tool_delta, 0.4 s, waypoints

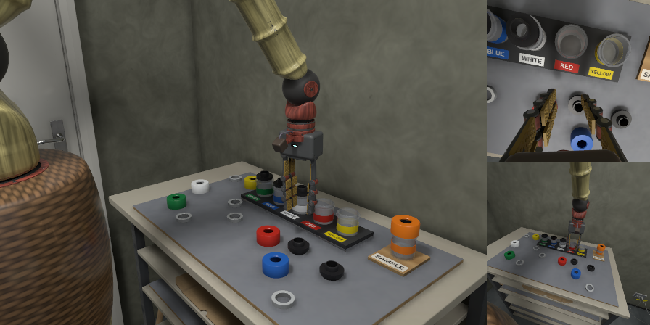R 124 398 885, 1 100 1, 77 0 -64, 43. Base. Camera 1360, -1 31 95, 100 3 0

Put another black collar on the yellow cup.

R455524538500499500500 B500500500
